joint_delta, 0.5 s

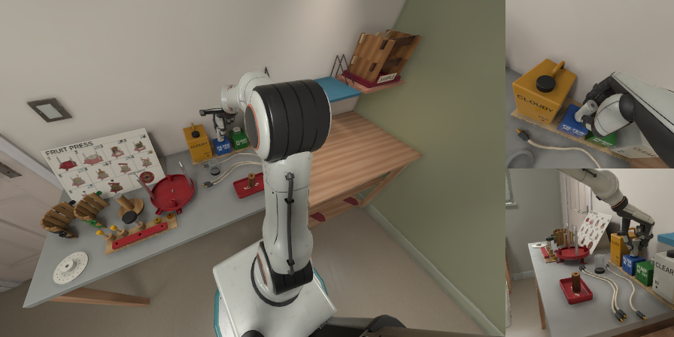R joints 12 12 104 9 27 -21, 701 -79 133, 8 8 -99, 99 -15 6, 19, tips 22 50 175, 35 94 178, 8 85 176, -14 61 79, -31 60 72. Torso joints 357. Camera 7 119 666, 57 -32 -76, -48 -88 0

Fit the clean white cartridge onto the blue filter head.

R536537473683575167485t503531488i496481494m500486494r500500500l501499500
